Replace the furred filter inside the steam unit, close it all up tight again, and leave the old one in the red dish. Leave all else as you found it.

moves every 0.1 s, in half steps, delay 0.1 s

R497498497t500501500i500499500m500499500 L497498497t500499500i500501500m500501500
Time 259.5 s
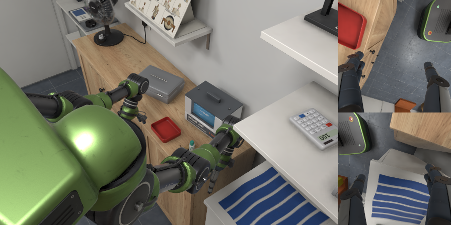C545 R545772430500600500556500583126t500425646i512574647m488574647e509686377 L454772492500600500444500417126t500575645i512426647m488426647e418686439

R503498500503508492500t500509500i500491500m500491500 L511494497501508496500t500491500i500509500m500509500
R510500507506518480500t500512500i500488500m500488500 L530490499503518489500t500488500i500512500m500512500
R518498510511540463500t500511499i500489499m500489499 L564480496506538477500t500489500i500511500m500511500
R524492510520564446500t500510499i500490499m500490499 L595468493507560468500t500489500i500511500m500511500
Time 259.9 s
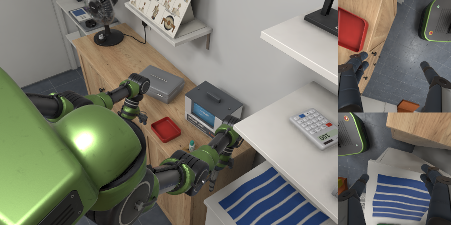C545 R547772432509600502562493578108t500437646i512562647m488562647e507689375 L458771492505600501438504422109t500564646i512438647m488438647e419686438

R521482502526584438500t500511500i500489500m500489500 L623456485509580460500t500489500i500511500m500511500
R510472487530596439500t500512500i500488500m500488500 L637446474510594456500t500489500i500511500m500511500
R493462473533602448500t500512500i500488500m500488500 L640440462510604456500t500489500i500511500m500511500
R476458459534602458500t500512500i500488500m500488500 L637434451510608459500t500489500i500511500m500511500
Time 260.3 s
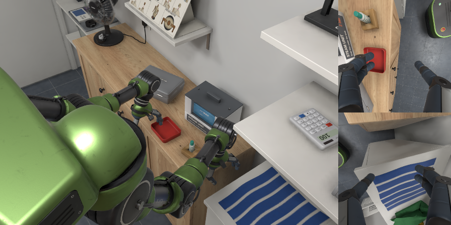C545 R550769432539592504582464544084t500449645i512550647m488550647e499698366 L476765490525597499414521453085t500552646i512449647m488449647e422686435

R461458446535600470500t500512500i500488500m500488500 L626432443511610463500t500489500i500511500m500511500
R448460439535598479500t500506500i500496500m500496500 L615432437514610469500t500489500i500511500m500511500
R434462430537596489500t500517497i500487498m500487498 L599434433514610475500t500489500i500512500m500512500
R423462425535596496500t500504500i500497500m500497500 L588434430517608480500t500488500i500512500m500512500
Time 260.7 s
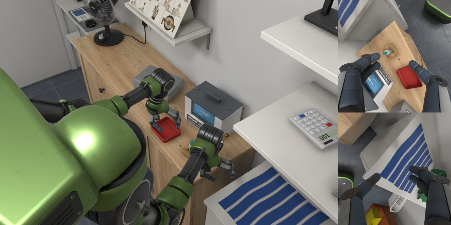C545 R544762422554584493582446481056t500464645i512537646m488537646e486709347 L499753480539590483411542518055t500537646i512464647m488464647e429687428

R406462419538600504500t500514497i500488498m500488498 L575434431518608485500t500488500i500512500m500512500
R392460413540604514500t500494501i500503501m500503501 L567436431521606487500t500495499i500504499m500504499
R375458413541606524500t500494501 L557436432523608492500t500484495i500513497m500513497
R363454413542604534500 L550436434527608496500t500497499i500503499m500503499
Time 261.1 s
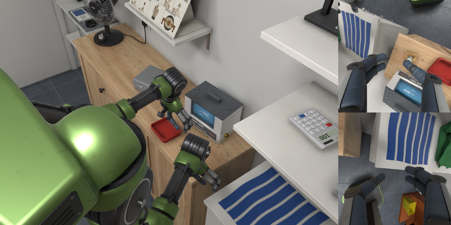C545 R527756409543589484558459429050t500466645i512534646m488534646e475712329 L511743469531590471441543569031t500524645i512476646m488476646e433687422

R358452422541598541500 L546432438531610500500t500487496i500510498m500510498
R359450429537592545500 L543430441535612504500t500504502i500498501m500498501
R377452444529576544500 L538428448540612509500t500494499i500506499m500506499
R403460459522558537500 L534426455542608512500t500506503i500497502m500497502
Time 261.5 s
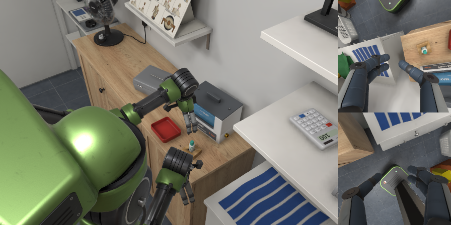C545 R507749398517598488524484404055t500463645i512536647m488536647e468712313 L517733460515595473487529595021t500519644i512480645m488480645e436687417

R436472476515538527500 L527432465541594510500i500498501m500498501
L521444476535572510500
R484494496 L511462486524548507500t500502500
hold
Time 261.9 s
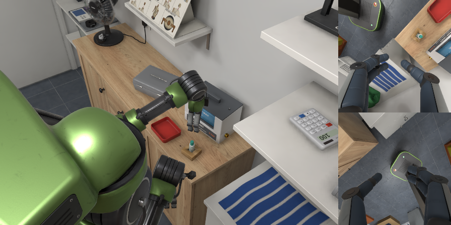C545 R496745394500600495504495400055t500463645i512536647m488536647e464710303 L522722455498600492537508593027t500523646i512479646m488479646e440688410

hold
hold
hold
hold
hold
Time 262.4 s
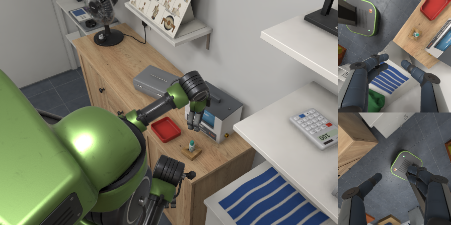C545 R496745394500600495504495400055t500463645i512536647m488536647e464710303 L522721455497600494541506591027t500523645i512479646m488479646e440688409

hold
R496498499 L494498497
hold
hold
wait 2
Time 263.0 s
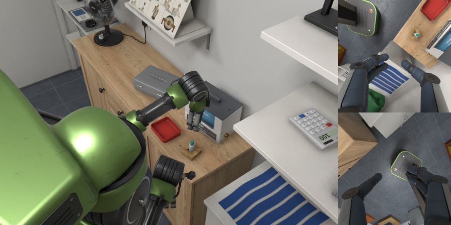C545 R496745394500600495504495400055t500463645i512536647m488536647e464710303 L522721455497600494541506591027t500523645i512479646m488479646e439688409

hold
B503504498
B508509494
B515516490
B521523487
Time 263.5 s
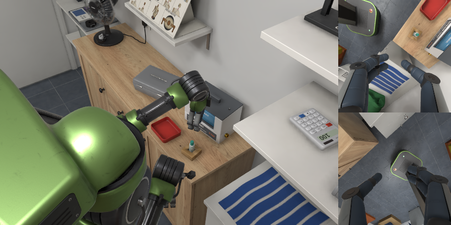C545 R496745396500600495502495400055t500463645i512536647m488536647e462710306 L523721456497600495542506591027t500523645i512479646m488479646e439688413

B526529484
L496500507 B531534480
B536539477
B540544474
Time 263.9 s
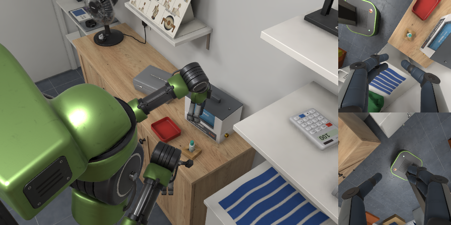C545 R495745411500600495497495400055t500463645i512536647m488536647e457710322 L525721469497600494547506588027t500523645i512479646m488479646e439688429

B544547472
B547549470
B549552468
B550554467
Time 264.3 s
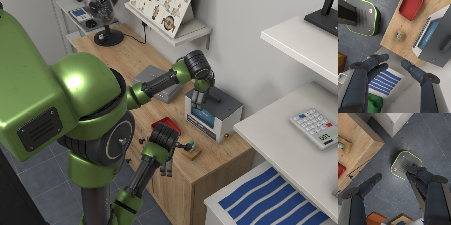C545 R495745430499600495489495401055t500463645i512536647m488536647e449710345 L530721486496600495554506584027t500523645i512479646m488479646e442688454

B551555467
R496498499 B551555467
B551554468
B549552469
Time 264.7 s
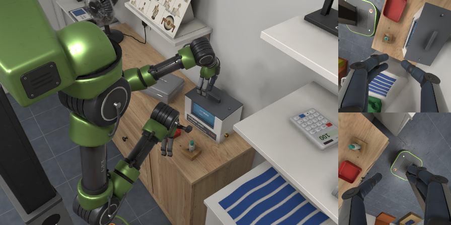C545 R497745450499600495480495402055t500463645i512536647m488536647e445710365 L536721503496600495561506579027t500523645i512479646m488479646e445688474

B547550470
B544547471
B541544473
B536539476
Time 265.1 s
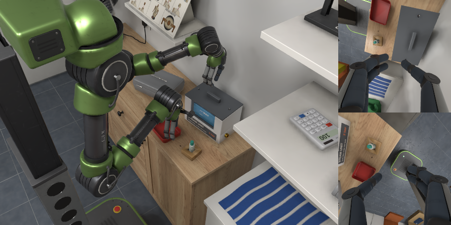C545 R501745472498600495471495404055t500463645i512536647m488536647e440710395 L545721521496600495568507573027t500523645i512479646m488479646e452688504

B531535480
B526529483
B521523486
B516517490
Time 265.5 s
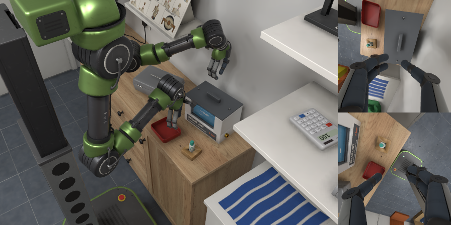C545 R503745484498600495466495406055t500463645i512536647m488536647e439710410 L550721531495600495572507569027t500523645i512479646m488479646e457688518

B510511494
hold
hold
hold
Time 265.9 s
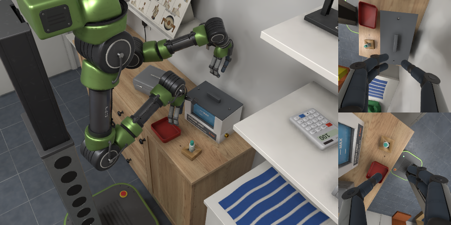C545 R504745487498600495465495406055t500463645i512536647m488536647e439710413 L551721533495600495572507569027t500523645i512479646m488479646e458688522

hold
hold
hold
hold
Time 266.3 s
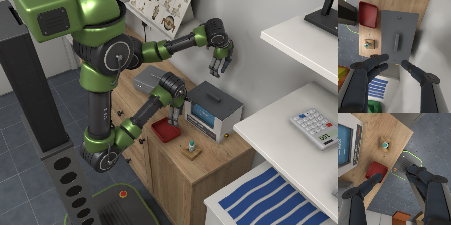C545 R504745486498600495465495406055t500463645i512536647m488536647e440710414 L551721532495600496573506569027t500523645i512479646m488479646e458688521

hold
hold
hold
R497500500 L496500499
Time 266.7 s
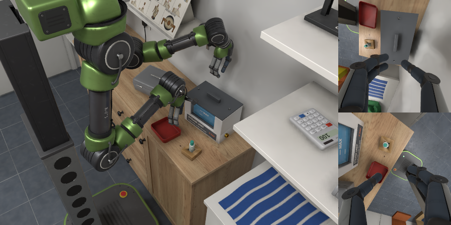C545 R504745486498600495465495406055t500463645i512536647m488536647e440710414 L551721532495600496572506569027t500523645i512479646m488479646e458688522

R497510500e503512503 L497510500e501510501
R499528501e503530503 L499528501e501526501
R499546501e501546501 L497546503e501544501
R497560500e500554500 L499558501e500554500
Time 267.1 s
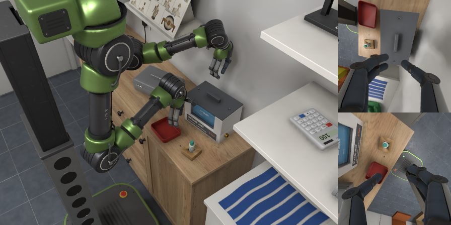C545 R504747486498600495465495406055t500463645i512536647m488536647e440711414 L551724532495600496573506569027t500523645i512479646m488479646e458689522

R497562500e500556500 L497560500e500556500
R497554500e501556501 L497554500e501554501
R497536500e503548503 L496538499e503544500
hold
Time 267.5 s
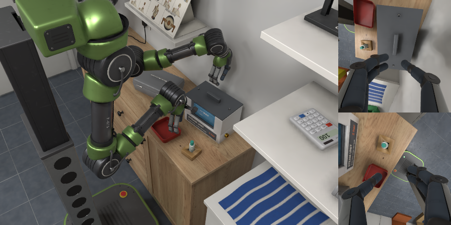C545 R505758486498600495465495406055t500463645i512536647m488536647e439722414 L552734532495600496572506569027t500523645i512479646m488479646e458700522

L497504500
hold
hold
hold
L490518504
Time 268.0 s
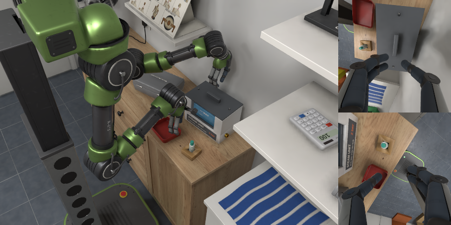C545 R505758486498600495465495406055t500463645i512536647m488536647e440724414 L552735532495600496572506569027t500523645i512479646m488479646e458702522

R497500500 L484540507
L477570511500502500500
L476588513
L480596511
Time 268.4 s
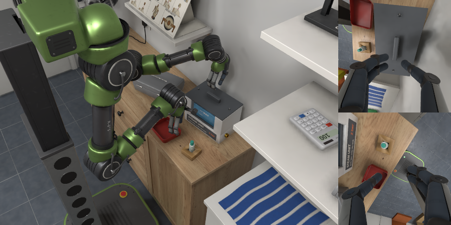C545 R505759486498600495465495406055t500463645i512536647m488536647e440724414 L550742533495600496573506568027t500523645i512479646m488479646e456704522

L487594507
L494576503
L496556499
L499530499
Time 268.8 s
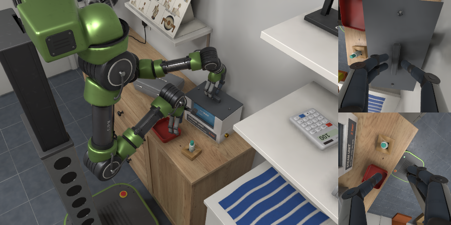C545 R504759486498600495465495406055t500463645i512536647m488536647e440724414 L548756534495600496573507568027t500523645i512479646m488479646e452707522

hold
L497502500
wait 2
Lt500496500i500505500m500505500
L497496500
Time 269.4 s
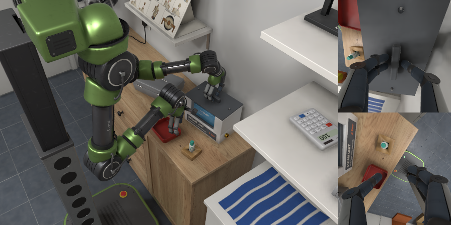C545 R504759486498600495465495406055t500463645i512536647m488536647e440724414 L548759534495600496573506568027t500523645i512479646m488479646e451707522

L497498500t500496500
Lt500496500i500505500m500505500
L497500500t500496500i500505500m500505500
Lt500496500i500505500m500505500
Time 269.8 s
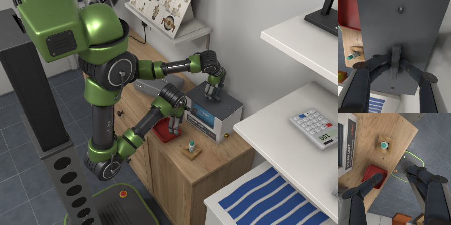C545 R504759486498600495465495406055t500463645i512536647m488536647e440724414 L548759534495600496573506568015t500517645i512485647m488485647e451707522

Lt500499500i500501500m500501500
Lt500488495i500509496m500509496
Lt500476487i500518491m500518491
L497496500t500468481i500525487m500525487
L497480500t500470482
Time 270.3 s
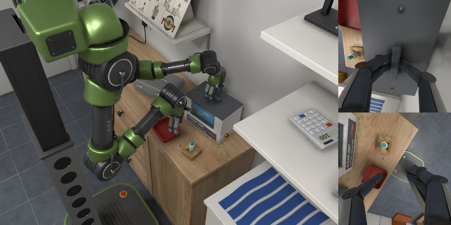C545 R504759486498600495465495406055t500463645i512536647m488536647e440724414 L548759534495600496573506568010t500515645i512487646m488487646e451707522

L496462499501498499500
L484456496501482499500
L466458491500462500500
L421462488500438500500
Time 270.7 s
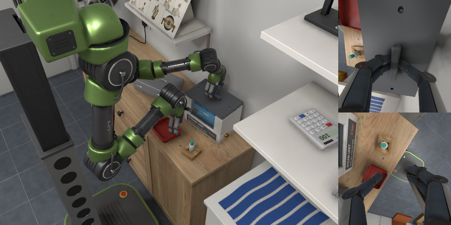C545 R505759486498600495465495406055t500463645i512536647m488536647e440724414 L548755534496600496572506569009t500514644i512487646m488487646e451707522

L380462490500424500500
L344468499500422500500
L326476512500428500500
L322488530499438501500
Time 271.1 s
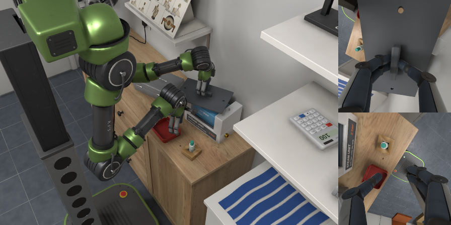C545 R505759486498600495465495406055t500463645i512536647m488536647e440724414 L529749532498600494538506593009t500514644i512487646m488487646e437716520

L323498546499446501500
L329508563499452501500
L333514576500456503500
L338520587500460503500
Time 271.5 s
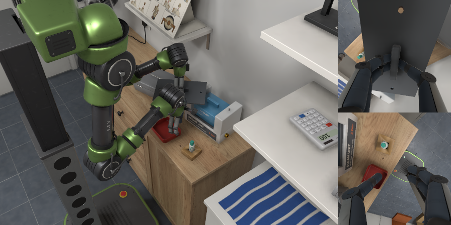C545 R504759486498600495465495406055t500463645i512536647m488536647e440724414 L505749538501600494511506599009t500514644i512487646m488487646e422722522

L344522595500462503500
L352526604500466503500
L358528612501468501500
L365528620501470501500
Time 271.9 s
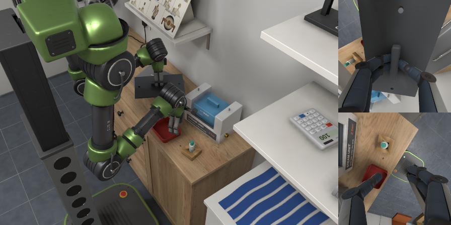C545 R504759486498600495465495406055t500463645i512536647m488536647e440724414 L477753555501600493487507599009t500514644i512487646m488487646e398726522

L371528625501472501500
L379528631501472501500
L385528637501474501500
L390526642501476501500
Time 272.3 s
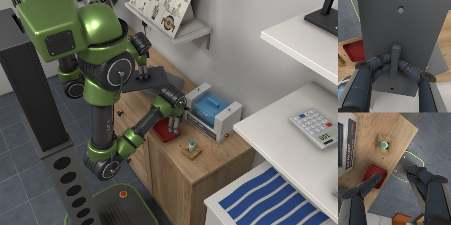C545 R504759486498600495465495406055t500463645i512536647m488536647e440724414 L457757575502600493471507596009t500514644i512487646m488487646e391726519

L396526648501478501500
L405524654501478501500t500472484i500525487m500525487
L412526658503480500500
L419528662504480501500
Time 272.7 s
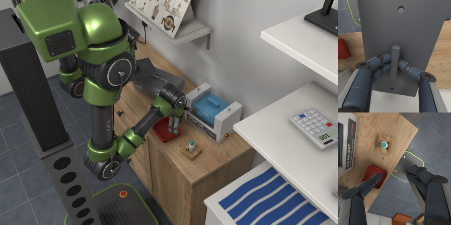C545 R504759486498600495465495406055t500463645i512536647m488536647e440724414 L442762599503600493459508591009t500514644i512487646m488487646e396726523

L427532665504480501500
L440542661501482501500
L451554653501484501500
L464576629501488501500
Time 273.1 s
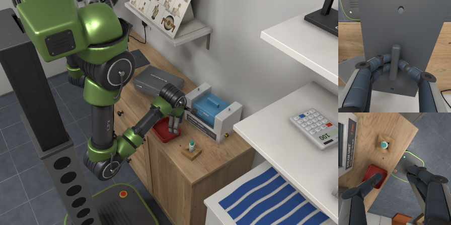C545 R504759486498600495465495406055t500463645i512536647m488536647e440724414 L432767622504600494451507587009t500514644i512487646m488487646e401725534

L477596602503490500500
L487620569
L494630542503496500500
L498618521
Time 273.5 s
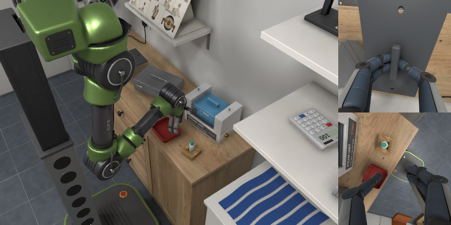C545 R504759486498600495465495406055t500463645i512536647m488536647e440724414 L427781640504600494445507583009t500514644i512487646m488487646e404722548

L500594508
L500566503
L500548497
L500528497
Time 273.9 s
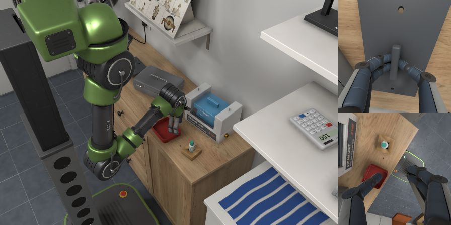C545 R504759486498600495465495406055t500463645i512536647m488536647e440724414 L427799643503600494444507583009t500514644i512487646m488487646e406720554

hold
hold
hold
hold
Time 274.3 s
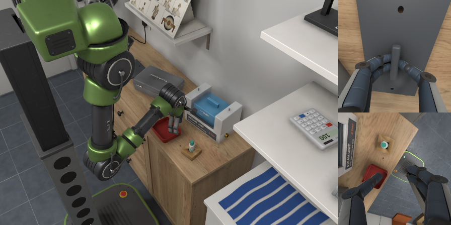C545 R504759486498600495465495406055t500463645i512536647m488536647e440724414 L427802643504600495444506583009t500514644i512488646m488487646e406720554

Lt500485493i500513494m500513494
L499498499t500501500i500501500m500501500
Lt500501500i500499500m500499500
Lt500502500i500497500m500497500
Lt500502500i500496500m500496500
Lt500505500i500494500m500494500
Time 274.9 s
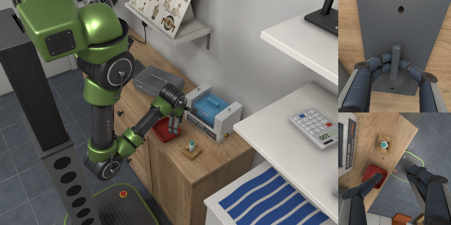C545 R504759486498600495465495406055t500463645i512536647m488536647e440724414 L427802643504600495444506583015t500517644i512485646m488485646e406720554

Lt500506500
Lt500503501i500496500m500496500
Lt500501501
hold
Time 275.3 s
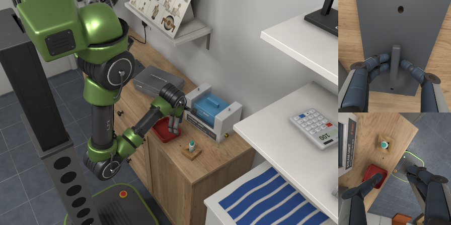C545 R504759486498600495465495406055t500463645i512536647m488536647e440724414 L427802643503600495444506583025t500522645i512480646m488480646e406720554

Lt500501501
L500498497
L501498496
hold
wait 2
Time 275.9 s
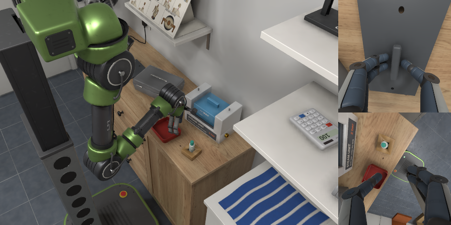C545 R504759486498600495465495406055t500463645i512536647m488536647e440724414 L427802643503600495444506583027t500523646i512479646m488479646e406720554

L500478497
L500458497
L501444496500506500500
L506442489500514500500
L523438466500534500500
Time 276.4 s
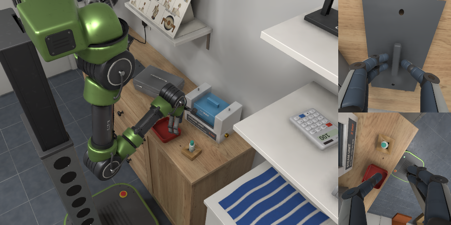C545 R504759486498600495465495406055t500463645i512536647m488536647e440724414 L428797643503600495445506583027t500523646i512479646m488479646e406720552

L543432438500550500500
L563424410500562500500
L574418387500564500500
L581420375500562500500
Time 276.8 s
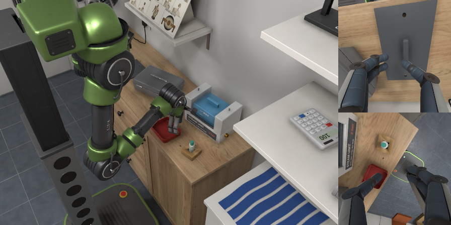C545 R504759486498600495465495406055t500463645i512536647m488536647e440724414 L435785633502600494469506595027t500523646i512479646m488479646e403724539

L584424366500558500500
L586432362499556499500
L586440359499552499500
L586448356499550499500
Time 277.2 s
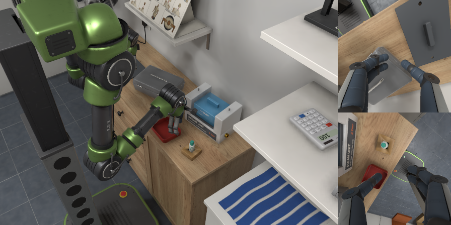C545 R504759486498600495465495406055t500463645i512536647m488536647e440724414 L448773612499600495501505600027t500523646i512479646m488479646e398726526

L586454353499548499500
L587462352497548500500
L588468351497546500500
L590474352497544500500
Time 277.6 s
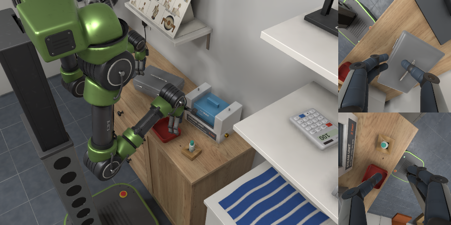C545 R504759486498600495465495406055t500463645i512536647m488536647e440724414 L462766589498600495528505596027t500523646i512479646m488479646e393726520

L593478352499542499500
L595480355499540499500
L601482358499538499500
L610478363497536500500
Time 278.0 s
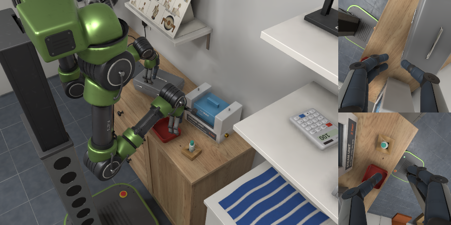C545 R504759486498600495465495406055t500463645i512536647m488536647e440724414 L477762566497600496550505586027t500523646i512479646m488479646e394726521

L618474372497532500500
L629468383497528500500
L636462396499524499500
L645454413499520499500
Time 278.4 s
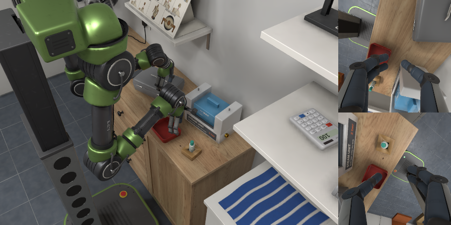C545 R504759486498600495465495406055t500463645i512536647m488536647e440724414 L496758546495600496565506576027t500523646i512479646m488479646e408725523

L649448429499516499500
L654444446499512499500
L657442463499510499500
L657444480
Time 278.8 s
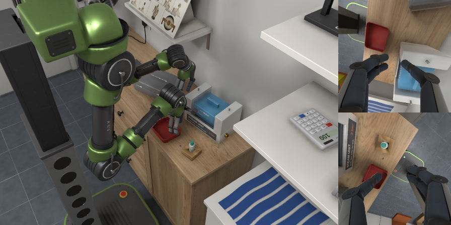C545 R504759486498600495465495406055t500463645i512536647m488536647e440724414 L517752536495600496571506570027t500523646i512479646m488479646e425721522

L647448492
L622458501500502497500
L588468506500502497500
L551480506
